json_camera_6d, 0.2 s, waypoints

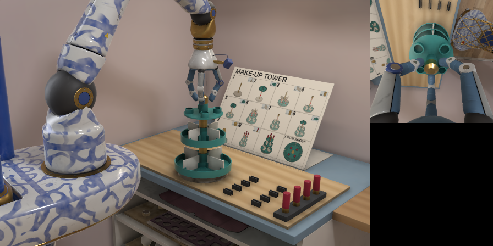R 55 -77 1442, 1 95 31, -94 11 -32, 36, tips 0 -26 147, 23 13 146, -23 13 147. Camera 626, 0 -95 -31
{"arm": {"position": [0.055, -0.077, 1.442], "rotation": [0.340, 0.285, -0.896, -0.940, 0.113, -0.321], "gripper": 0.036, "thumb": [0.000, -0.026, 0.147], "index": [0.023, 0.013, 0.146], "middle": [-0.023, 0.013, 0.147]}}

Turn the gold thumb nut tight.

{"arm": {"position": [0.055, -0.076, 1.442], "rotation": [0.342, 0.285, -0.895, -0.940, 0.114, -0.323], "gripper": 0.036, "thumb": [0.000, -0.025, 0.147], "index": [0.022, 0.012, 0.147], "middle": [-0.023, 0.013, 0.147]}}
